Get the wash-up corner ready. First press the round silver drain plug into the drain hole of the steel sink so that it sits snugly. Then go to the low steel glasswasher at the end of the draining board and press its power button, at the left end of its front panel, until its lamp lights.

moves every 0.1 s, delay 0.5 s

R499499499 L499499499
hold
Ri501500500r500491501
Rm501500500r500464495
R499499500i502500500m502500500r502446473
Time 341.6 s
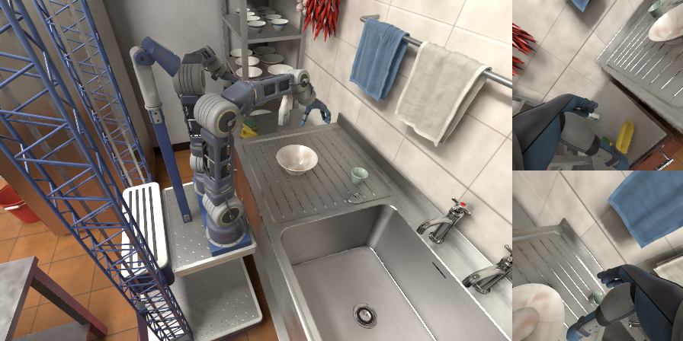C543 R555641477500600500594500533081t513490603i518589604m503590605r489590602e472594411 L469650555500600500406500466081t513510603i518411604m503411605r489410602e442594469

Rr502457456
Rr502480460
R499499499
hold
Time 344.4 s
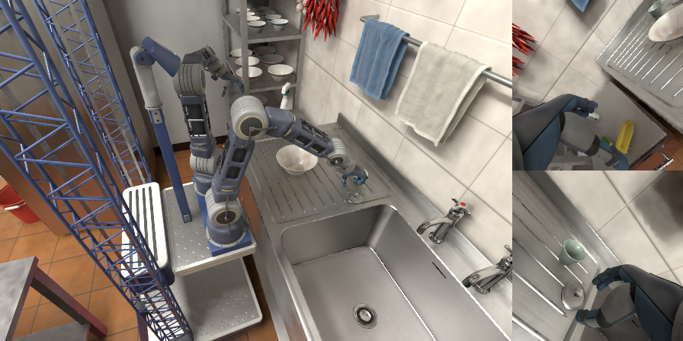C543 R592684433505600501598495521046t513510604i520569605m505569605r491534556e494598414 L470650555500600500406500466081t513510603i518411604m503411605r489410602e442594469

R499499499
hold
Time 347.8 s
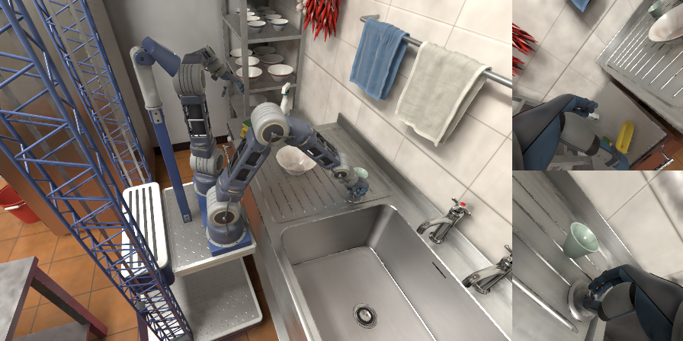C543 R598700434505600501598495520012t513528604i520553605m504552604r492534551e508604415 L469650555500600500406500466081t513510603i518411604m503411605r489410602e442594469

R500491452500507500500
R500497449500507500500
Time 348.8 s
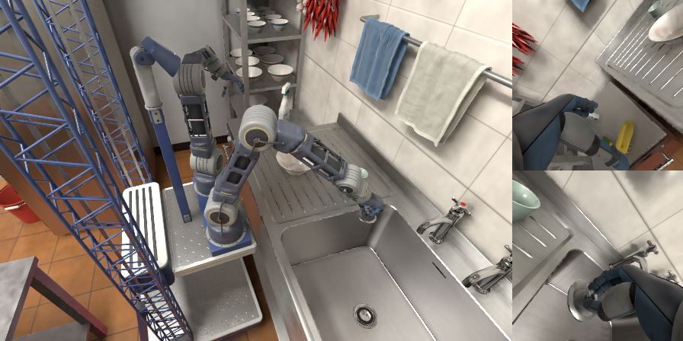C543 R597688398505600500600495502012t513528603i520553605m505552605r492535547e500600404 L469650555500600500406500466081t513510603i518411604m503411605r489410602e442594469

R502537466500507500500
R502540470500507500500
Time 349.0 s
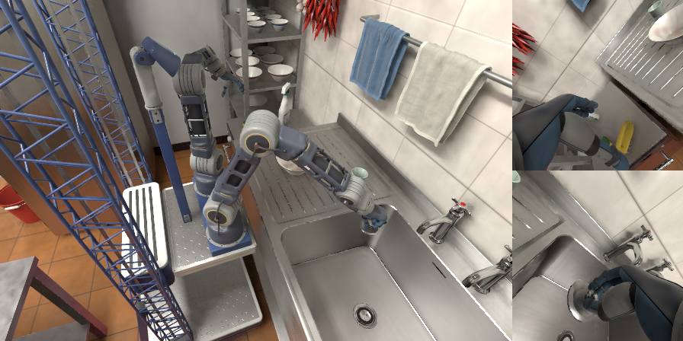C543 R597691387505600500600495497012t513528603i520553605m505552605r492536547e501601399 L469650555500600500406500466081t513510603i518411604m503411605r489410602e442594469

R503542473500506499500
R503543475500506499500
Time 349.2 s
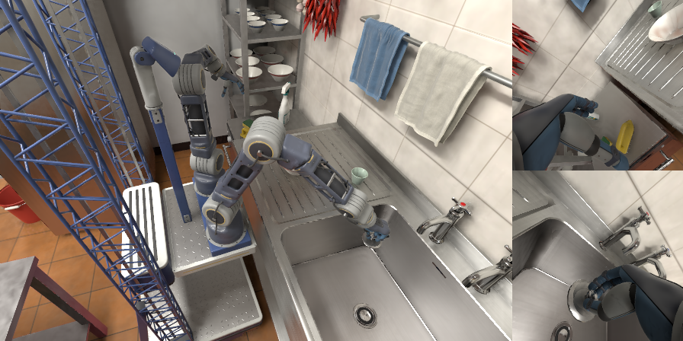C543 R598697378505600500600495492012t513528603i520553605m505552605r492536547e504603394 L470650555500600500406500466081t513510603i518411604m503411605r489410602e442594469

R503543475500506500500
R503543476500506500500
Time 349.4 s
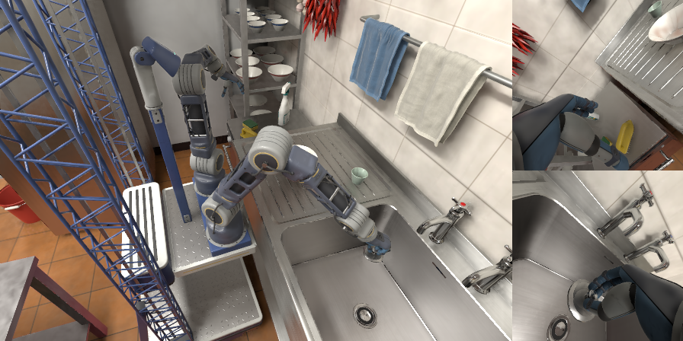C543 R598704370505600499599495487012t513528603i520553605m505552605r492536547e508606387 L470650555500600500406500466081t513510603i518411604m503411605r489410602e442594469

R503542477500506499500e515534469
R502537479500506499500e512532472
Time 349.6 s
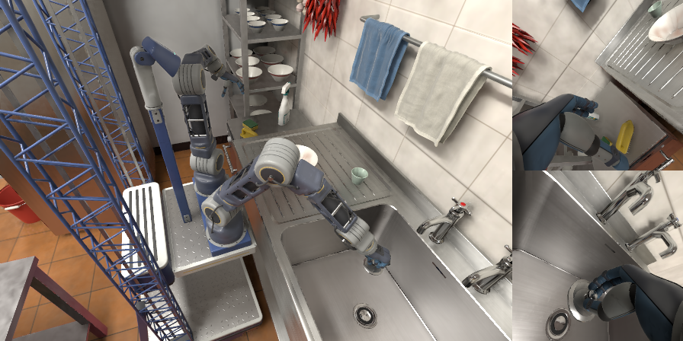C543 R599713364505600499598495482012t513528603i520553605m505552605r492536547e512610380 L470650555500600500406500466081t513510603i518411604m503411605r489410602e442594469

R502532482500505500500e510528479
R501524486500504500500
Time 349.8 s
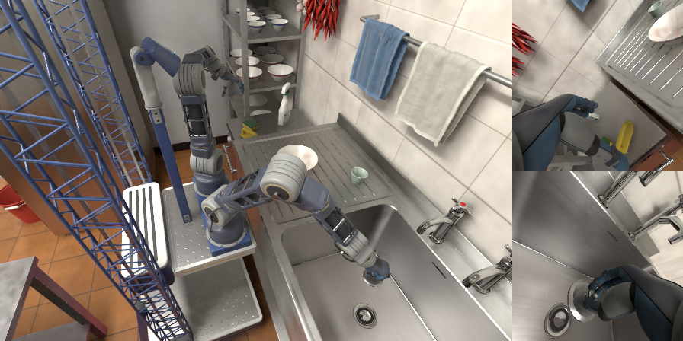C543 R599723358505600499597495478012t513528603i520553605m505552605r492536547e516616372 L470650555500600500406500466081t513510603i518411604m503411605r489410602e442594469

R500517490500503500500
R500508495
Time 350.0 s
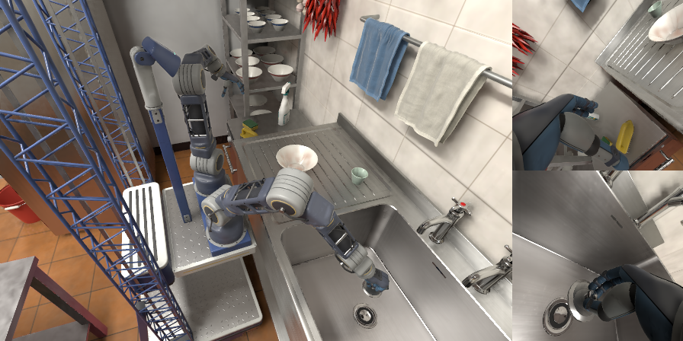C543 R600733353505600499596495473012t513528603i520553605m505552605r492536547e520623366 L470650555500600500406500466081t513510603i518411604m503411605r489410602e442594469

hold
hold
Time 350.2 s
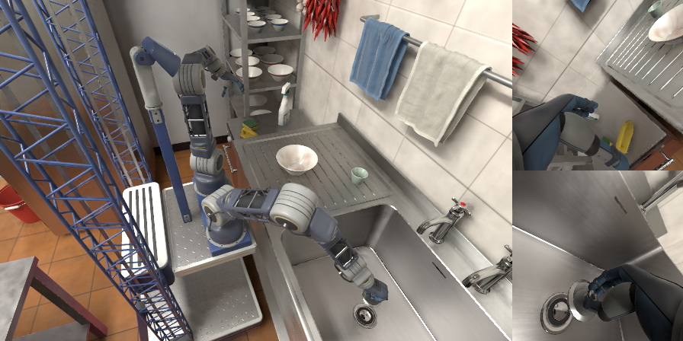C543 R600741348505600498595495469012t513528603i520553605m505552605r492536547e522630359 L470650555500600500406500466081t513510603i518411604m503411605r489410602e442594469

Rt501520492i497487496m500489495r500501499
hold
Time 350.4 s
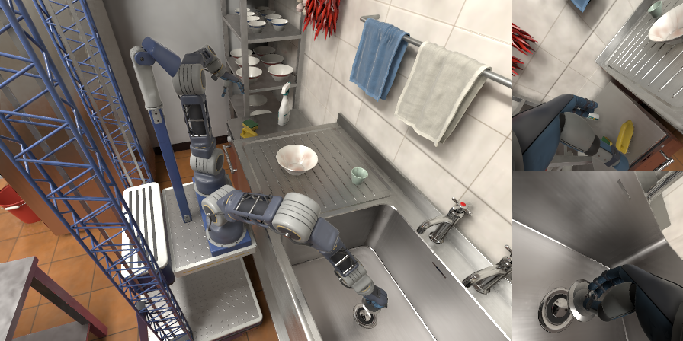C543 R601746346505600498594495466012t513528603i520553605m505552605r492536547e524635356 L470650555500600500406500466081t513510603i518411604m503411605r489410602e442594469

R499499500
hold
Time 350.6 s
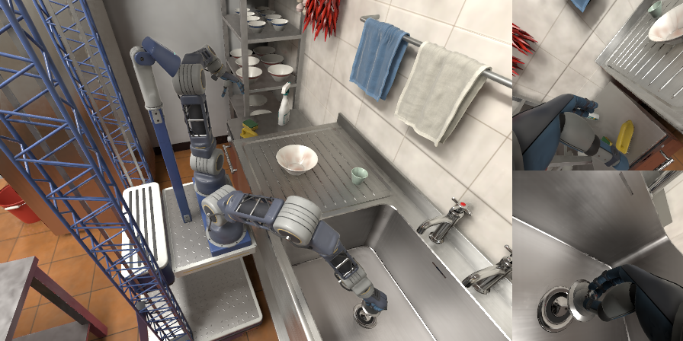C543 R601748345505600498594495466012t513528603i520553605m505552605r492536547e524637355 L470650555500600500406500466081t513510603i518411604m503411605r489410602e442594469

hold
hold
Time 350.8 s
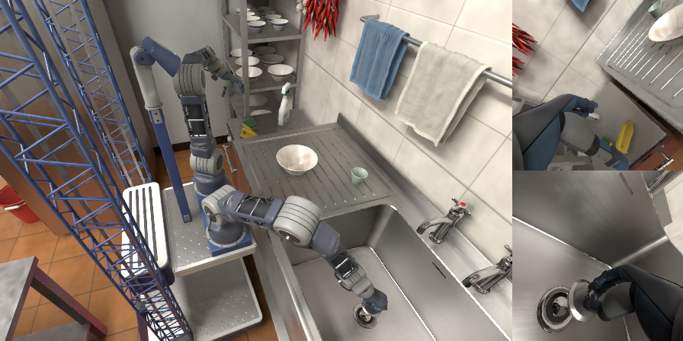C543 R601748345505600498594495466012t513528603i520553605m505552605r492536547e524637355 L470650555500600500406500466081t513510603i518411604m503411605r489410602e442594469

hold
R500499501
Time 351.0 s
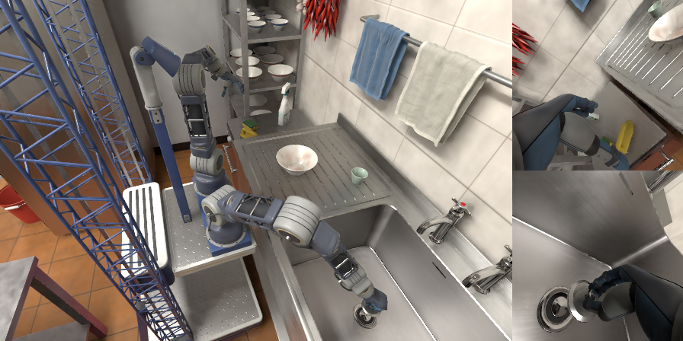C543 R601748345505600498594495466012t513528604i519553605m505552605r492536547e524637355 L470650555500600500406500466081t513510603i518411604m503411605r489410602e442594469

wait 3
R499508500
R499518500
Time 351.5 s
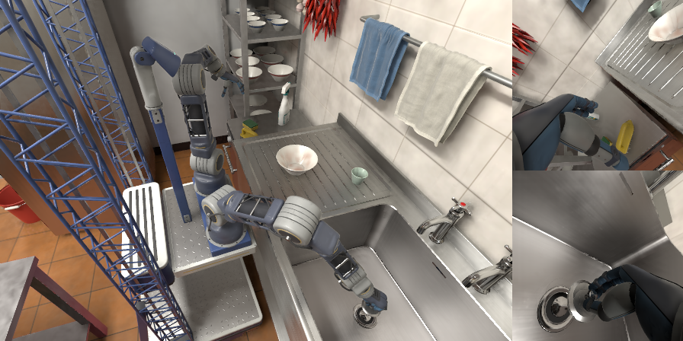C543 R601748345505600498594495466012t513528604i519553605m505552605r492537546e524637355 L470650555500600500406500466081t513510603i518411604m503411605r489410602e442594469

R500525500
R501528501
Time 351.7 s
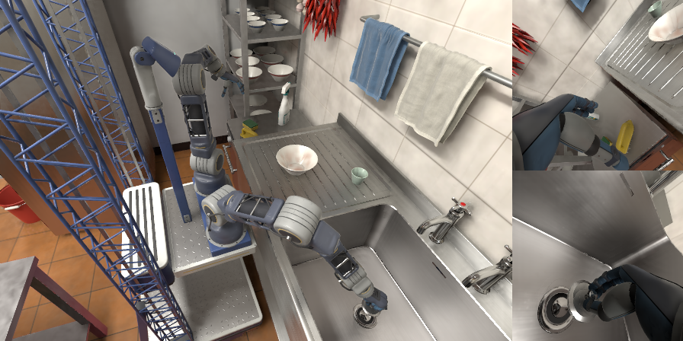C543 R601748345505600498594495466012t513528604i519553605m505552605r492537546e525637355 L470650555500600500406500466081t513510603i518411604m503411605r489410602e442594469

R500529501
R500527500
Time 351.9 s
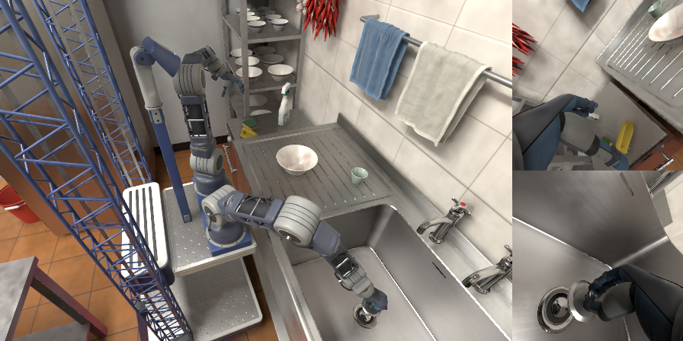C543 R601748345505600498594495466012t513528604i519553605m505552605r492537546e525637355 L470650555500600500406500466081t513510603i518411604m503411605r489410602e442594469

R500521500
R500514500
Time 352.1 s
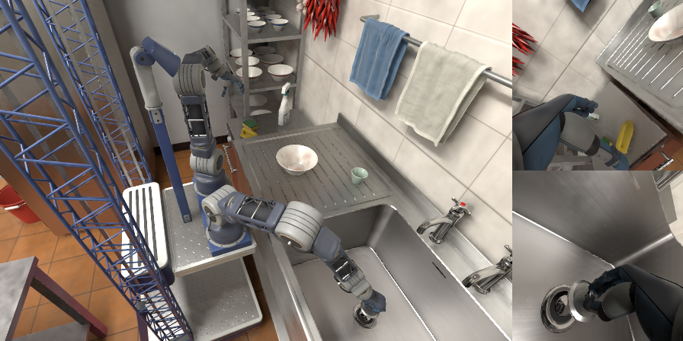C543 R601753345505600498594495466012t513528604i519553605m505552605r492537546e526641353 L470650555500600500406500466081t513510603i518411604m503411605r489410602e442594469

R499507500
hold
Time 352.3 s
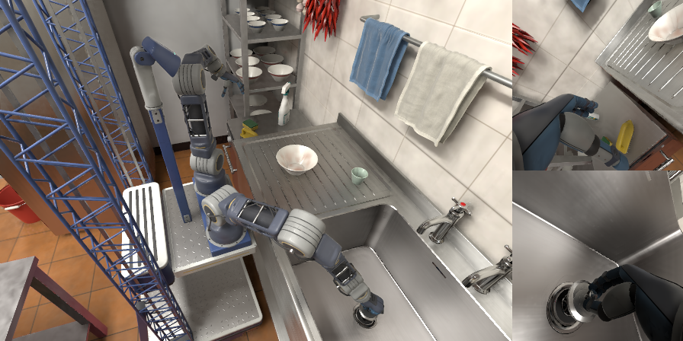C543 R601760345505600498594495466012t513528604i519553605m505552605r492537546e527646351 L470650555500600500406500466081t513510603i518411604m503411605r489410602e442594469

hold
hold
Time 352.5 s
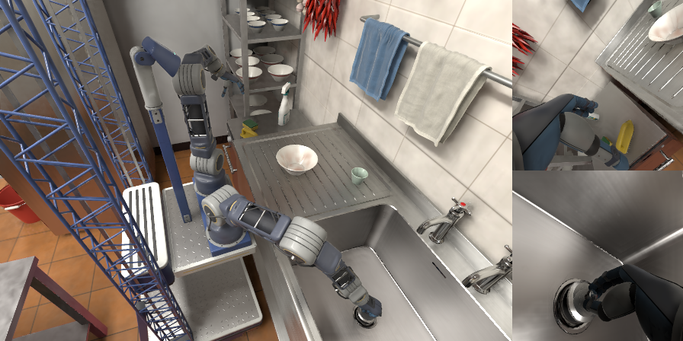C543 R602766345505600498594495466012t513528604i519553605m505552605r492537546e529651349 L470650555500600500406500466081t513510603i518411604m503411605r489410602e442594469

R499500500t500520492
R499502500
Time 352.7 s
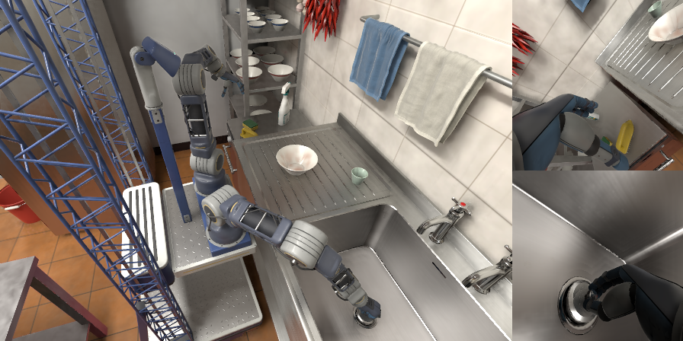C543 R602768345505600498594495466012t513528604i519553605m505552605r492537546e530655348 L470650555500600500406500466081t513510603i518411604m503411605r489410602e442594469

R499502500
R499502500t501524490i498486494m500488494
Rt502527487i498484493m500486493
Rt503530485i498483493m500485492
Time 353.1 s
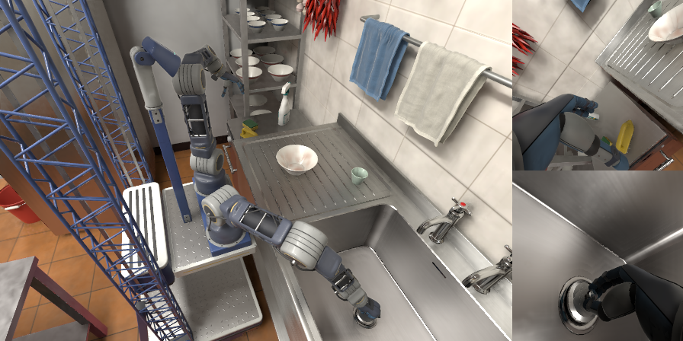C543 R602769345505600498594495466012t513528604i519553605m505552605r492537546e530655348 L470650555500600500406500466081t513510603i518411604m503411605r489410602e442594469

R499501500
hold
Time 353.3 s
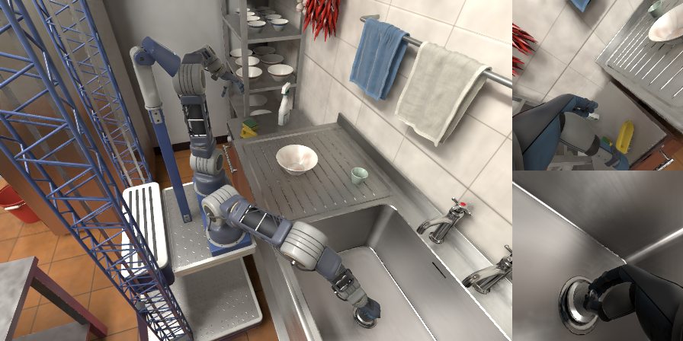C543 R602769345505600498594495466012t512528604i519553605m505552605r492537546e530656348 L469650555500600500406500466081t513510603i518411604m503411605r489410602e442594469

Rt502530485
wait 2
R499499501t500516494i498491497m499492497
R499498501t501500500i500499500m500499500
R499497501t500498500i500502500m500502500
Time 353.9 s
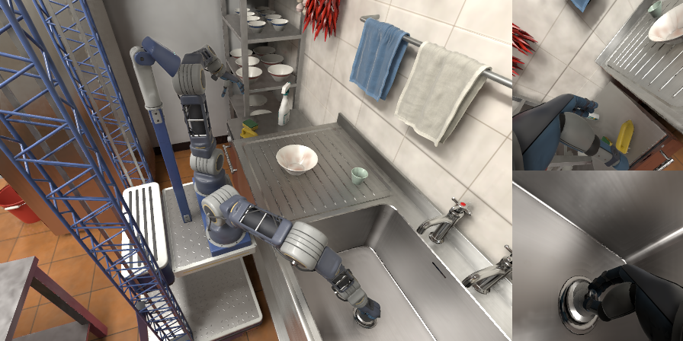C543 R602769345505600498594495466012t513528604i520552605m506551604r492537546e530656348 L469650555500600500406500466081t513510603i518411604m503411605r489410602e442594469

Rt500496500i500504500m501504500
R499497501t499490500i500510500m500510500r500499502
R499497500t499485500i500514500m500515500r500499504
Rt500489500i499509500m499512500r500499504
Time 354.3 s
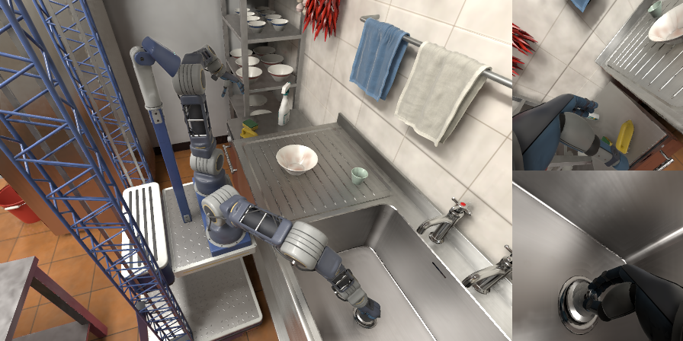C543 R602769345505600498594495466012t513527604i521553605m506552605r492537546e530655348 L470650555500600500406500466081t513510603i518411604m503411605r489410602e442594469

R499497499m499505500r500499505
Rt500499500r500499504
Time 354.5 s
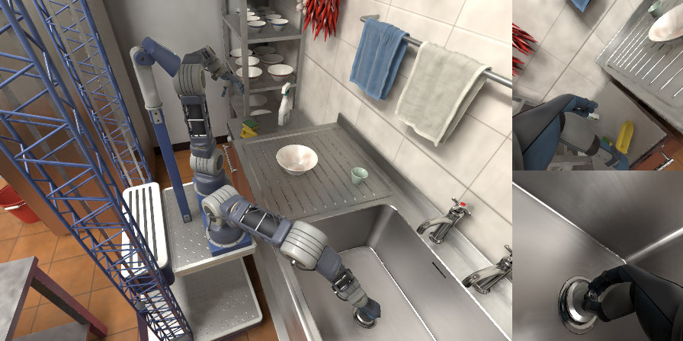C543 R602768345505600498594495466016t513525604i521554605m506554605r492537546e530655348 L470650555500600500406500466081t513510603i518411604m503411605r489410602e442594469

R499497500r500499504
R499497500
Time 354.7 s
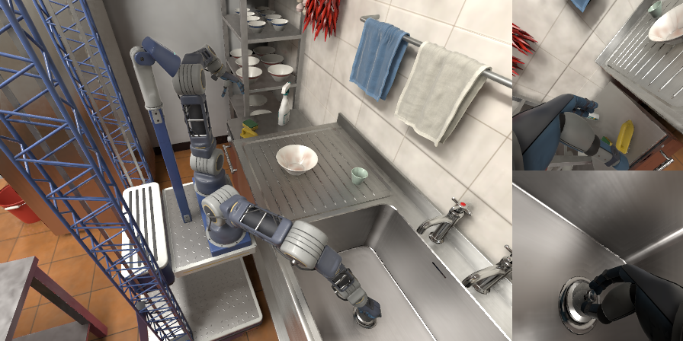C543 R602768346505600498594495466027t513520604i521560605m507559605r492536547e530655348 L470650555500600500406500466081t513510603i518411604m503411605r489410602e442594469

R500495500
R500488500r500500501
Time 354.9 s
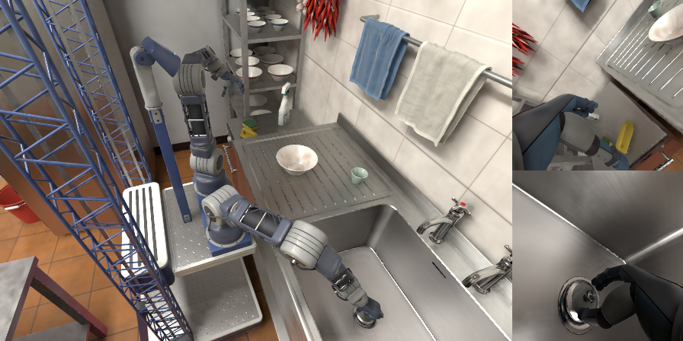C543 R602768345505600498594495466042t512512604i520567605m506568605r492535550e530655348 L470650555500600500406500466081t513510603i518411604m503411605r489410602e442594469

R499479500
R498469500
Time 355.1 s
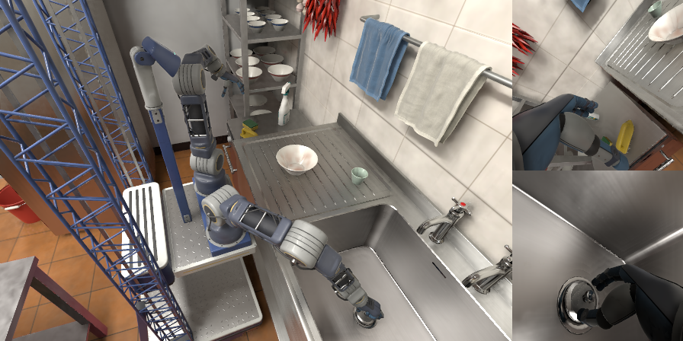C543 R601767345505600498594495466043t513512604i520567605m506567605r492534553e530654348 L470650555500600500406500466081t513510603i518411604m503411605r489410602e442594469

R498459501
R496453502
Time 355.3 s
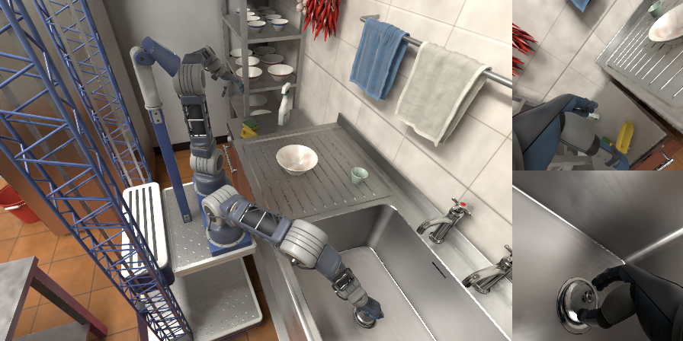C543 R601767345505600498594495466042t512512604i520567605m505567605r492534555e529654349 L470650555500600500406500466081t513510603i518411604m503411605r489410602e442594469

R494451502
R492450502
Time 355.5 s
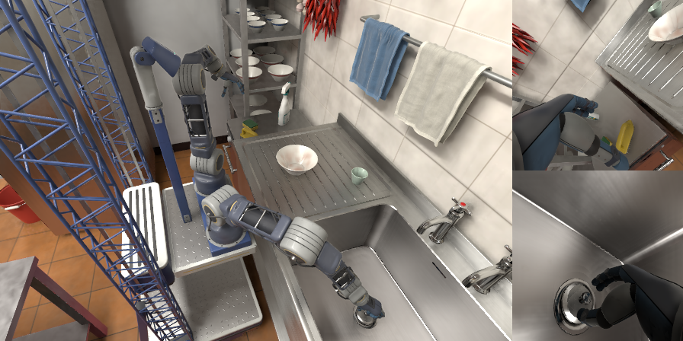C543 R602764345505600498594495466042t512512604i520567605m505567605r492534555e529652349 L470650555500600500406500466081t513510603i518411604m503411605r489410602e442594469

R491450504
R489451504
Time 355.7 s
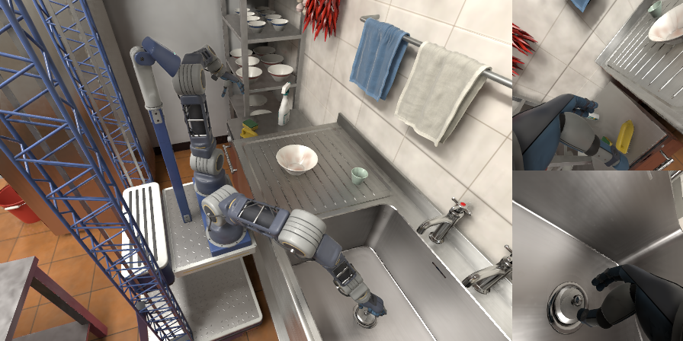C543 R601757345505600498594495466042t512512604i520567605m505567605r492534555e528647351 L470650555500600500406500466081t513510603i518411604m503411605r489410602e442594469

R488451505
R488451505
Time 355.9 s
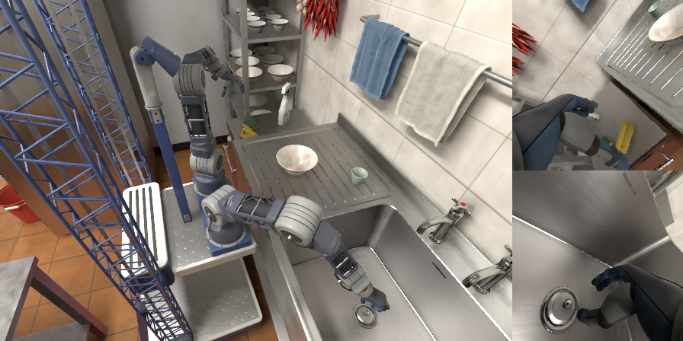C543 R601746346505600498594495466042t512512604i520567605m505567605r492534555e526638355 L470650555500600500406500466081t513510603i518411604m503411605r489410602e442594469

R488452504
R489455504
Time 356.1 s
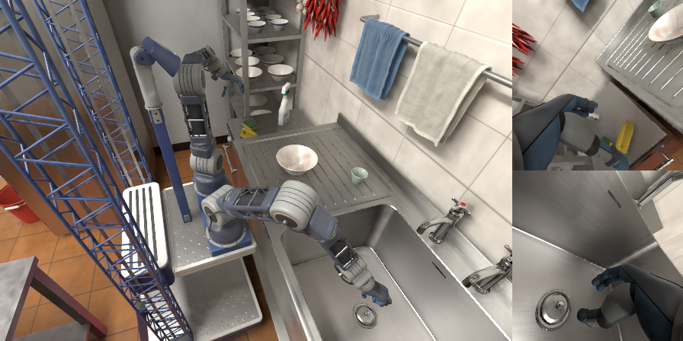C543 R599736347505600498594495466042t512512604i520567605m505567605r492534555e522629360 L470650555500600500406500466081t513510603i518411604m503411605r489410602e442594469

R490460503
R492468503
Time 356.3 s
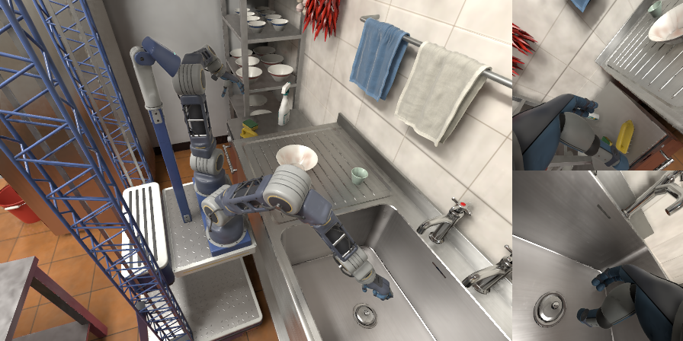C543 R597725348505600498594495466042t512512604i520567605m505567605r492534555e518621366 L470650555500600500406500466081t513510603i518411604m503411605r489410602e442594469

R494475502
R496486501
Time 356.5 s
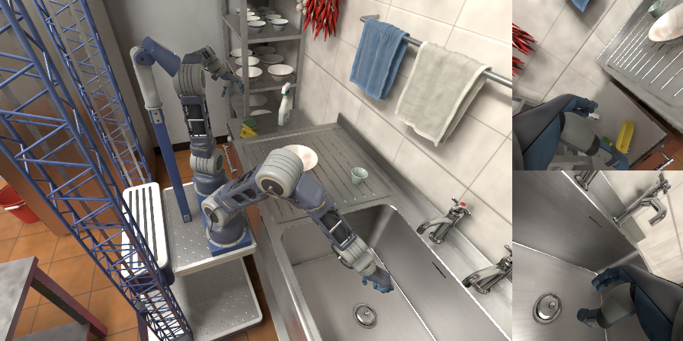C543 R594715349505600498594495466042t512512604i520567605m505567605r492534555e513614373 L470650555500600500406500466081t513510603i518411604m503411605r489410602e442594469

R498495500
hold
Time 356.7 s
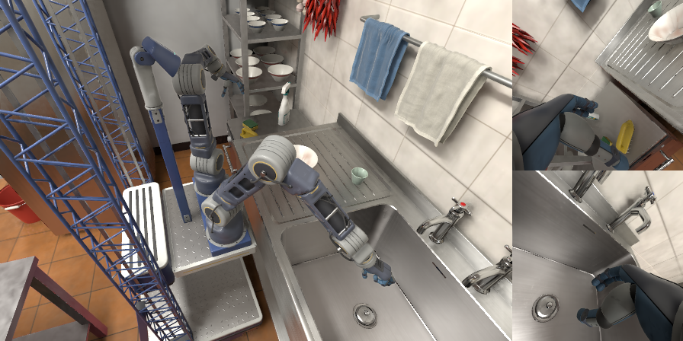C543 R592705350505600498594495466042t512512604i520567605m505567605r492534555e509608380 L470650555500600500406500466081t513510603i518411604m503411605r489410602e442594469

hold
Lt504498501i500498499
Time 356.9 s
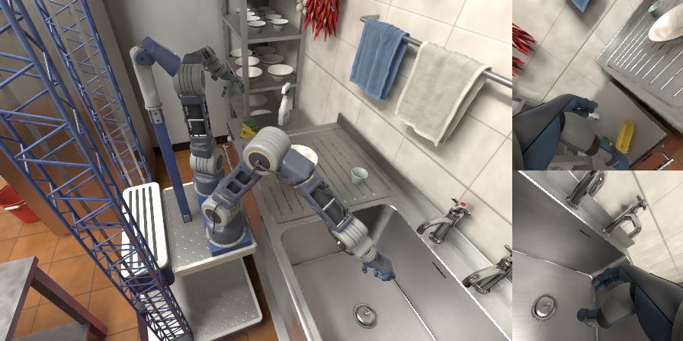C543 R591699351505600498594495466042t512512604i520567605m505567605r492534555e506605385 L469650555500600500406500466081t513510603i518411604m503411605r489410602e442594469

Lt528480501i501489495m500493499r500498499
Lt548454491i503481490m500482495r499490496
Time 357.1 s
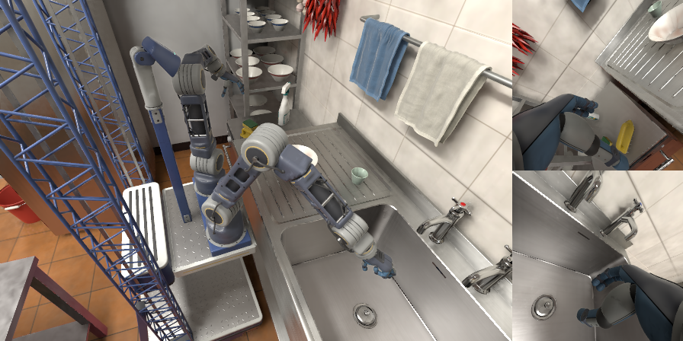C543 R590697351505600498594495466042t512512604i520567605m505567605r492534555e504604388 L469650555500600500406500466081t513510603i518411604m503411605r489410602e442594469

Lt545432474i504472480m500473490r497480490
Lt514425461m500474487r497477487
Lt488443467i502488489m500479486r497480485
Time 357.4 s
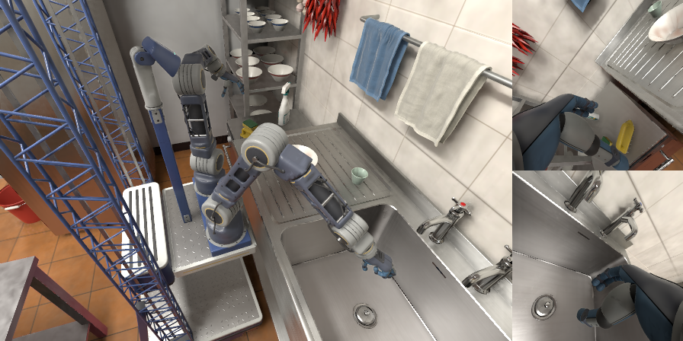C543 R590697351505600498594495466042t512512604i520567605m505567605r492534555e504604388 L469650555500600500406500466081t513510603i518411604m503411605r489410602e442594469

Lt481468481i501495494r498488489
Lt488489494i501499499m500496496r499494494
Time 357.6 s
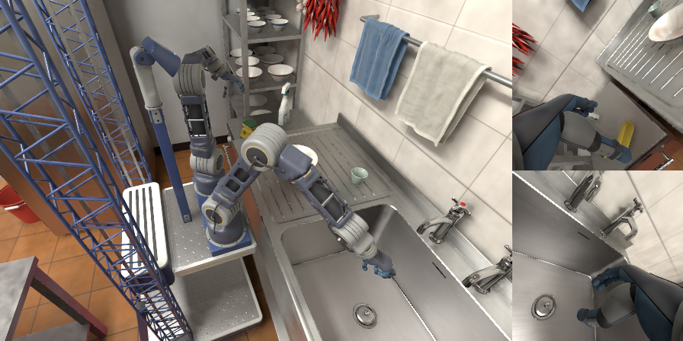C543 R590697351505600498594495466042t512512604i520567605m505567605r492534555e504604388 L469650555500600500406500466081t529501605i518406602m503406605r489409602e442594469

Lt495501504i502502502m500520513r500506505
Lt493509511i502511509m501568514r502546519
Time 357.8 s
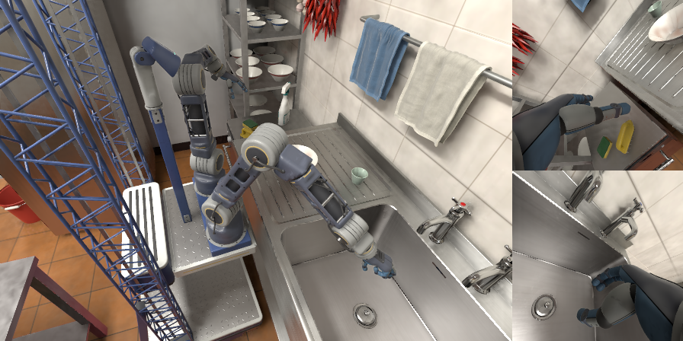C543 R590697351505600498594495466042t512512604i520567605m505567605r492534555e504604388 L469650555500600500406500466057t566458589i521389592m503388599r488395596e442594469

Lt487514513i502519513m501589481r505582499
Lt481515511m501568451r506576463
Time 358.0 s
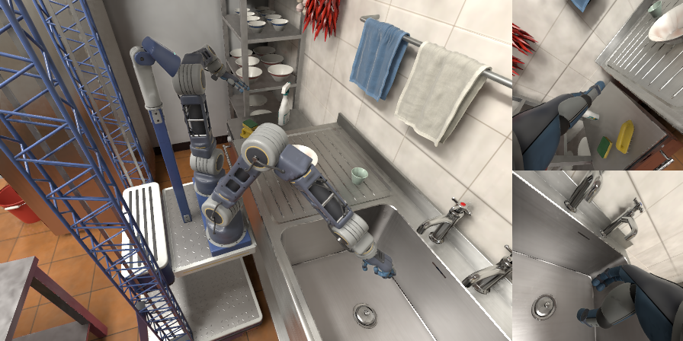C543 R590697351505600498594495466042t512512604i520567605m505567605r492534555e504604388 L469650555500600500406500466029t557421567i522384586m503375590r486383587e442594469

Lt485511505i501509505r504544451
Lt491505501
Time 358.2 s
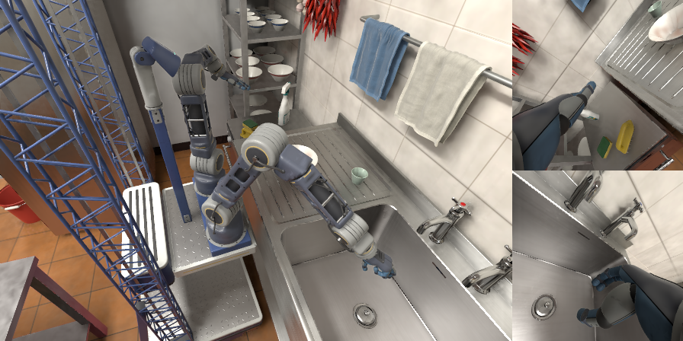C543 R590697351505600498594495466042t512512604i520567605m505567605r492534555e504604388 L469650555500600500406500466024t550415564i522384587m503374589r485379583e442594469

Lt496502500i500501500m500499494r500500489
Lt499502501r500500495
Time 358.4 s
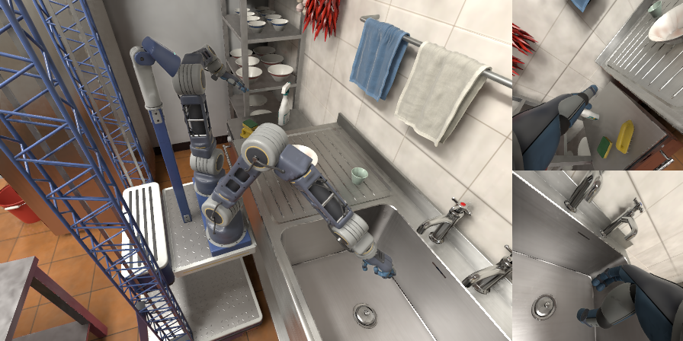C543 R590697351505600498594495466042t512512604i520567605m505567605r492534555e504604388 L469650555500600500406500466003t545420572i523391593m504418606r486407600e442594469

L496503504500499499500t500502501i500500499r500499496
L492509510499496497500
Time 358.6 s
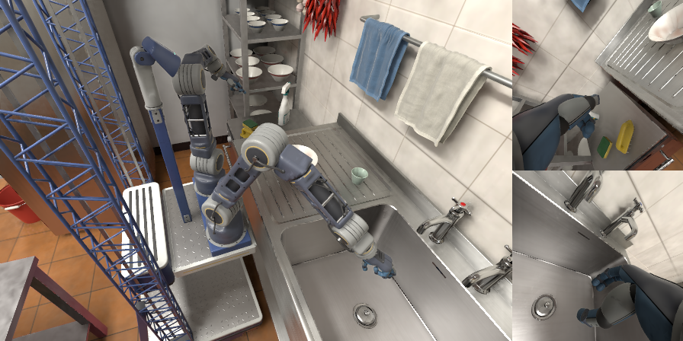C543 R590697351505600498594495466042t512512604i520567605m505567605r492534555e504604388 L469650555500600500406500466000t533429579i524404601m504466567r491466572e442594469

L488516517497493495500t500501500
L483523525495491493500
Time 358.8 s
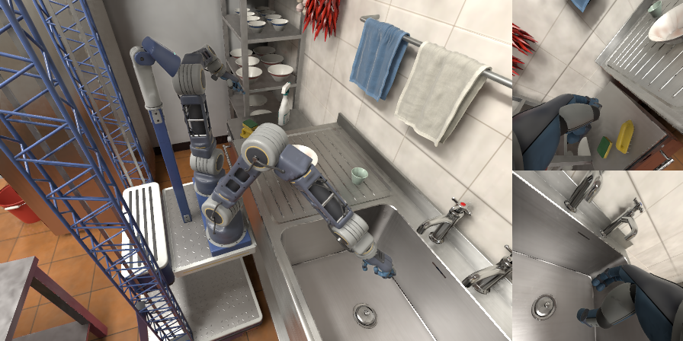C543 R590697351505600498594495466042t512512604i520567605m505567605r492534555e504604388 L469650555500600500406500466000t528432579i524407603m504467555r492470554e442594469

L479528530495490491500
L477531533495488490500
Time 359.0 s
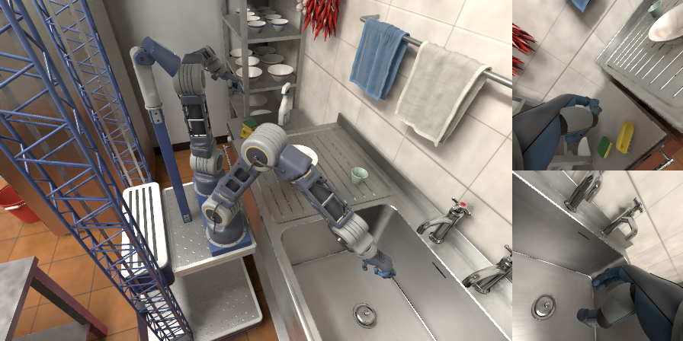C543 R590697351505600498594495466042t512512604i520567605m505567605r492534555e504604388 L469650555500600500406500466000t527433579i524409604m504466554r492469551e442594469

L476532534495487490500
L476532534494488491500
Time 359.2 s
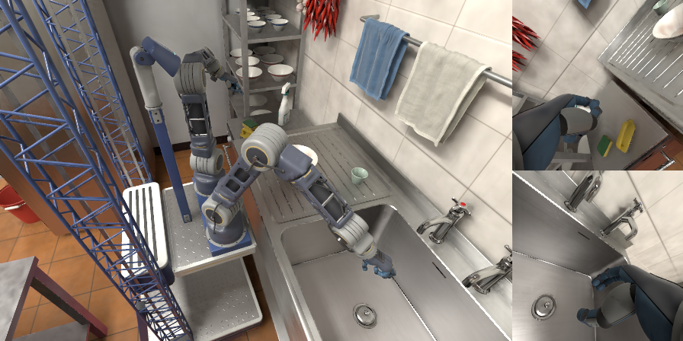C543 R590697351505600498594495466042t512512604i520567605m505567605r492534555e504604388 L468653558503600499407502463000t527434580i524410604m504466554r492469549e442594471

L477532533494488491500
L477533532495487490500
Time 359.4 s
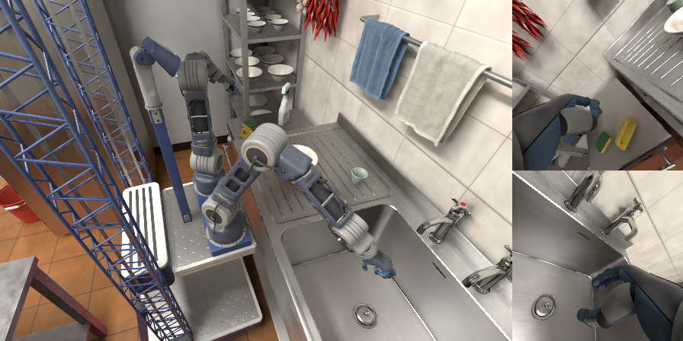C543 R590697351505600498594495466042t512512604i520567605m505567605r492534555e504604388 L464658564509600495410505456000t527434580i524411604m504466554r492469549e444594478

L478534532495487490500
L478535532495488490500
